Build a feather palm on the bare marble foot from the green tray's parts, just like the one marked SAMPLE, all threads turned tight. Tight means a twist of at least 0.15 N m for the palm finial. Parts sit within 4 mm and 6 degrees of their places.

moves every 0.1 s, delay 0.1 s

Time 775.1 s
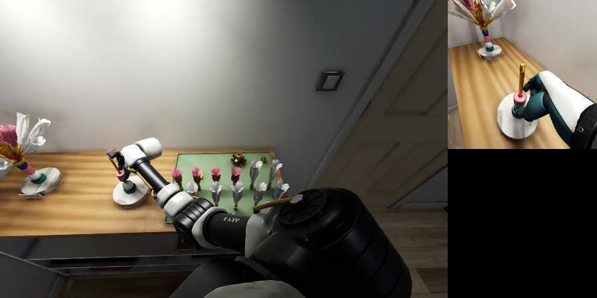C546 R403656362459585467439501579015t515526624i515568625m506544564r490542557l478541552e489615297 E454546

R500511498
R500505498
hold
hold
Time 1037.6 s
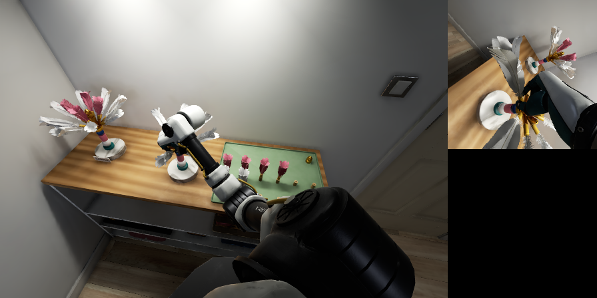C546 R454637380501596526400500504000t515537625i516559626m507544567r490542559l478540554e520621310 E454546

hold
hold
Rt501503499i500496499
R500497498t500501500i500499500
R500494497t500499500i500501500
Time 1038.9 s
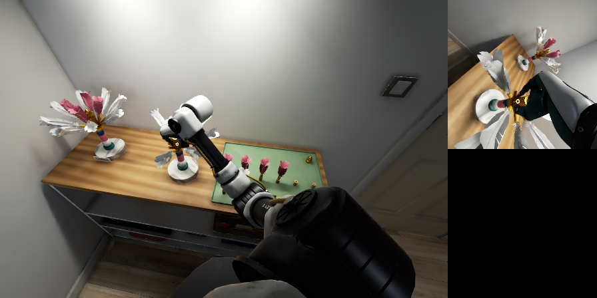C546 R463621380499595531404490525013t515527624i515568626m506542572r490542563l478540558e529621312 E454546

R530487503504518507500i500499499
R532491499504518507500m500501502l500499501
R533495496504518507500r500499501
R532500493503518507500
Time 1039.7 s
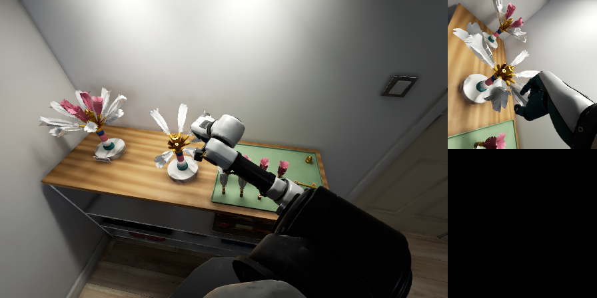C546 R490622377497591541433468567013t515527624i515567625m506544574r490540566l479539560e570616304 E454546

R531513493503518508500
R530515496503518508500
R530516499503518508500
R531517502503518508500
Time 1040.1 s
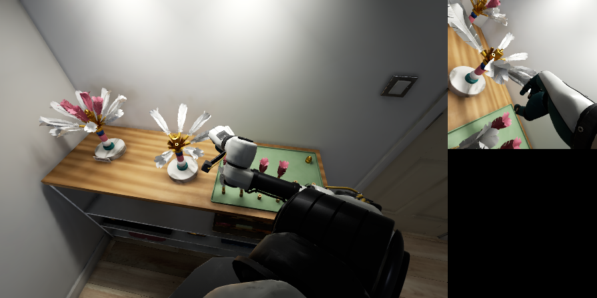C546 R504629376498589546456458580014t515527624i515567625m506544574r490540566l479539560e585607299 E454546

R532517503503517509500
R533518504502517509500
R533518505502517510500
R533518504502517511500
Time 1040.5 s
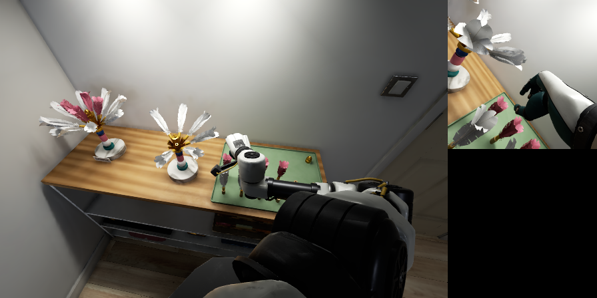C546 R516636378497587549479452585014t515527624i515567625m506544574r490540566l479539560e595595299 E454546

R533519501501517511500
R533520497500516512500
R532521492499515513500
R528521486497513514500
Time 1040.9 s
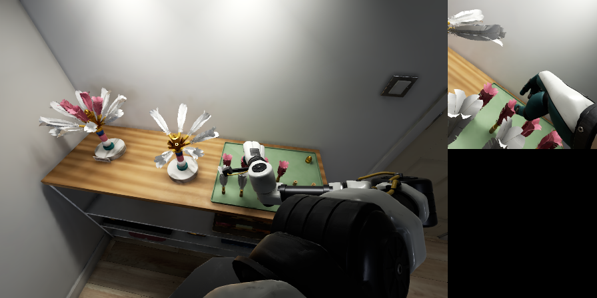C546 R530644377493586551507450586014t515527624i515567625m506544574r490540566l479539560e600587299 E454546

R522521481495511515500
R515521477493510516500
R509520475492508516500
R504520474491507516500
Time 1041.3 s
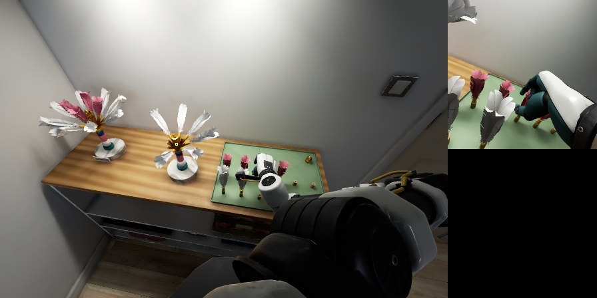C546 R538654366478587544532464588014t515527624i515567625m506544574r490540566l479539560e603584295 E454546

R499519476490505515500
R494518479489504516500
R490517481489504516500
R488515485490503514500
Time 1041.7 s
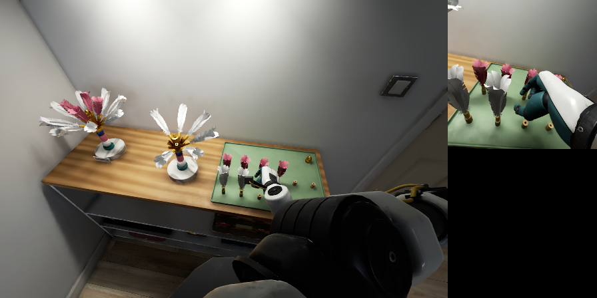C546 R536661358463586534543484589014t515527624i515567625m506544574r490540566l479539560e604587287 E454546

R487512488491502513500
R489508492493502510500
R492505495495502506500
R495502498498500503500
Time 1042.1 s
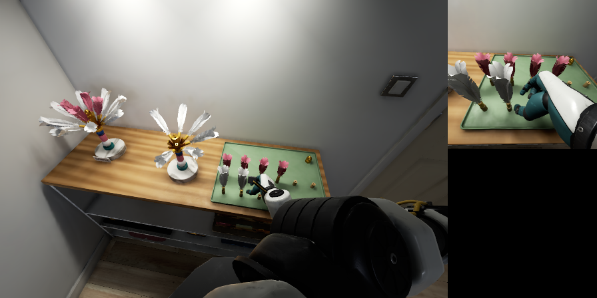C546 R531666354451583526547500588014t515527624i515567625m506544574r490540566l479539560e604591282 E454546

hold
R498499500
hold
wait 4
R497500501
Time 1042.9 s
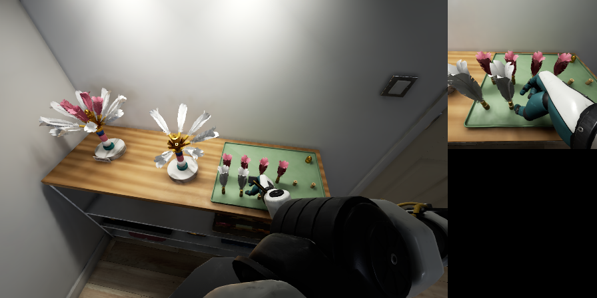C546 R531666354450583526546500589014t515527624i515567625m506544574r490540566l479539560e604591282 E454546

R497501501
hold
hold
R496502502t500501500i500499500
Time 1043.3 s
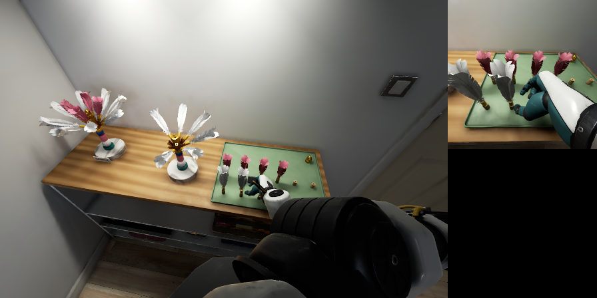C546 R531666354450583526546500589014t515527624i515567625m506544574r490540566l479539560e603592281 E454546

R493506503t500503500i500498500l500500499
R490512504t501508499i501494499m500500498r500500498l500501498
R489516505499501499500t500502500i500499500m499500500r499500500l500501500
R488517505t500505499i500495499m500500499r500500499l500500499
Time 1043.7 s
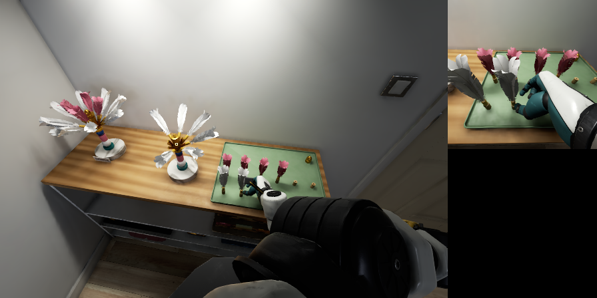C546 R528671356451583526547500588006t516532624i516563625m506544573r490540565l479539559e597603273 E454546

R489515505t499496501i499502501m500500501r500500502l500500501
R492511504r500500501
R494506502
Rt500498500
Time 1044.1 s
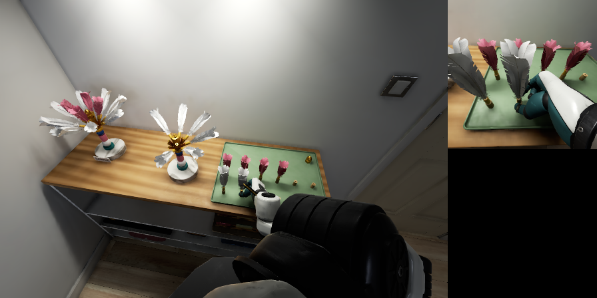C546 R525676358451583526547500588011t515529625i515565626m506544574r490540566l479539560e590612270 E454546

hold
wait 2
Rt500506500i500494500
hold
Rt500506500i501494500
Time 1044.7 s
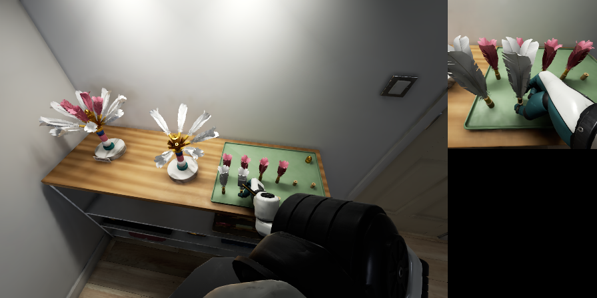C546 R525676357451583526547500588006t515532625i515561626m506544574r490540566l478539560e590612269 E454546

Rt500505500i501494500
Rt500505500i501494500
Rt500501500i500496500
Rt501505498i501495498
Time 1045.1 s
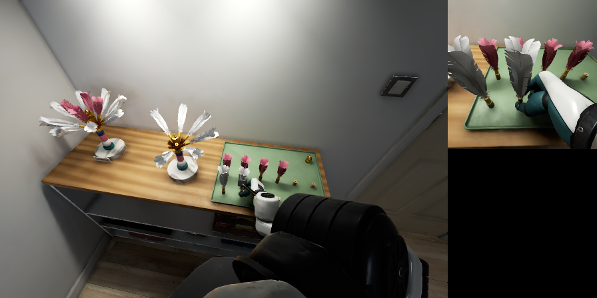C546 R525676357451583526547500588001t515535625i516558627m506544574r490540566l478539560e590612269 E454546

Rt501510496i501491496m500500497r500500497l500500498
Rt501513495i502489495l501500497
R498496500t501512496m500500497r500500497
R498493500i502488496m500500497r500500497l501501497
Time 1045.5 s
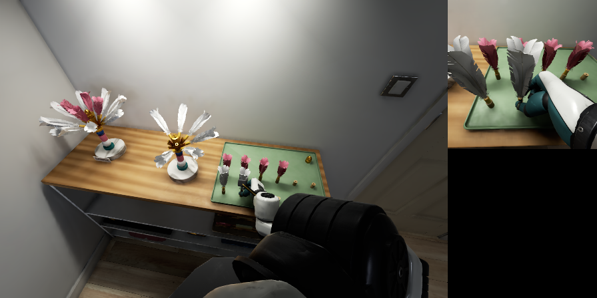C546 R525676357451583526547500588000t515536624i516557625m506544571r490540563l479539557e590612269 E454546

R499487500t501510497i502490497m500500497r500500497
R498482501t501506498i501494498m500500497l500500498
R496474506500499498500t501505499i501495499m500500497r500501497l500500498
R493468511500499495500m500500497r500501498
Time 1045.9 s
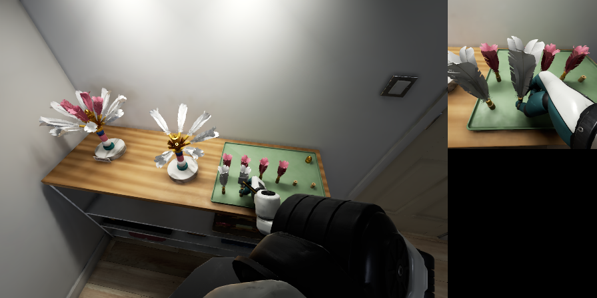C546 R524671358451583526547500588000t515536624i516557625m506544568r490540560l479540555e594607274 E454546

R488462521500499492500m500500498
R484459529500499490500r500501500
R483458535499498489500
R483458539499498488500
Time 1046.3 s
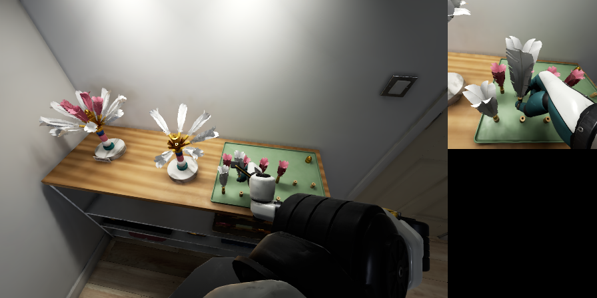C546 R520656367460588525545495589000t515535624i516557626m507544566r490541559l479540554e594602291 E454546

R483459542499498488500
R483460542498498489500
R484460541498497489500
R483460541498497490500
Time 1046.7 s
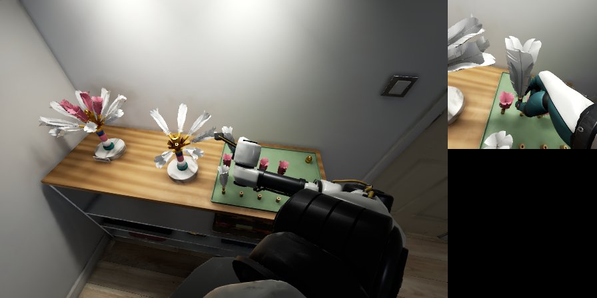C546 R515639384474594521541491591000t515535624i516557626m507544566r490542559l479540554e581606306 E454546

R480463538498496490500t501506498m500500501
R476465535498496490500t501508498i501493497
R469468530498495490500t501509498i501491497m500500499r500501499l500501499
R462470524497495490500t501510497i501490496m500501498r499501498
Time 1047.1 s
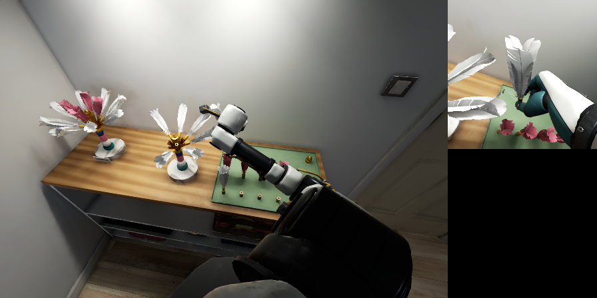C546 R507625400487598516534489593000t515535624i516557626m507544567r490542559l479540554e551615316 E454546

R454474517497494489500t501511496i501489496m500500497l500501498
R447479510497494489500t501512496i502488496m500501498r500501498
R443485503497494489500m500500498
R443489497497495489500t501511497i502490497
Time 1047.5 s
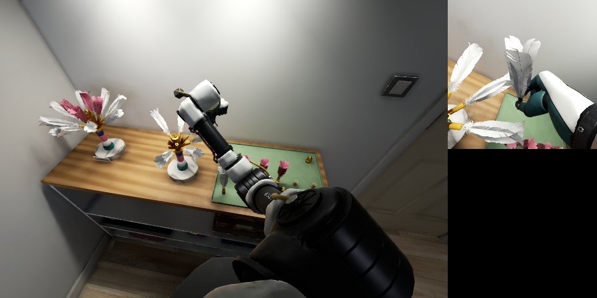C546 R488616406501600509525491596000t515536624i516556626m507545564r490543557l478541552e515612320 E454546

R443493494497495490500t501507498i501493498
R445497492497495491500t501505499i501495498m500500501r500499501
R448502491497495491500m500500502l500500501
R452506491497495491500m500499503r500499502l501499502
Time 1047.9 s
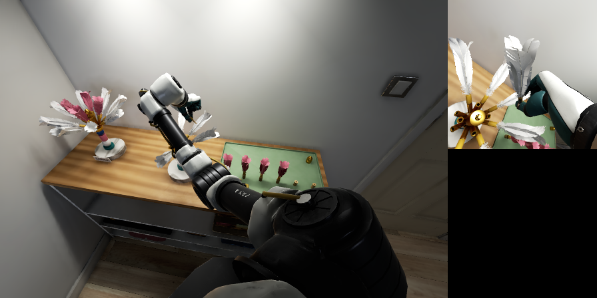C546 R466614404515599505516493598000t515535624i516557626m507545564r490543557l478541551e492602316 E454546

R456510490497495492500
R460513488497496493500
R466517487497496493500
R469521486498496493500
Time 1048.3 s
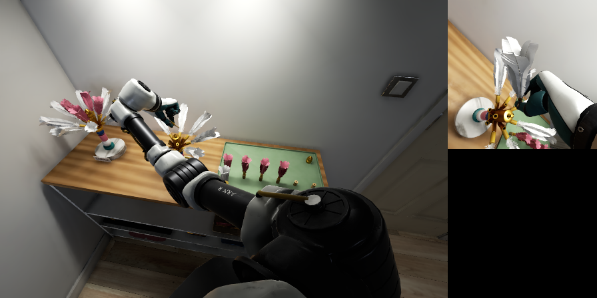C546 R448619400527596501509496599000t515535625i517557625m507544566r490542559l479540553e480594313 E454546

R475523486498497494500
R479524487498497495500
R485519489498497497500
R491514492499498498500
